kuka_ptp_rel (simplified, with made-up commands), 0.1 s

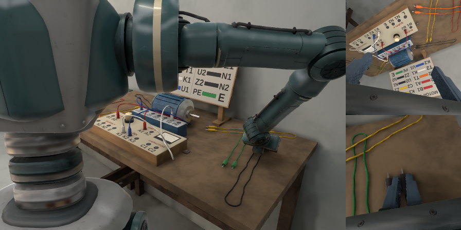R joints 83 88 -139 105 -15 -42 -51, 372 -561 15, 65 -41 -63, -53 -85 0, 11. L joints 122 64 -93 117 113 -74 -26, 420 183 401, 32 -42 -85, 95 19 26, 110. Torso joints 452. Base. Camera -429 -255 456, 93 4 -37, 4 -100 0

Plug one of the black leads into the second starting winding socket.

R: PTP_REL {A1 0.31, A2 0.51, A3 0.30, A4 0.36, A5 0.53, A6 0.14, A7 -1.00}
R: GRIP(0.1)
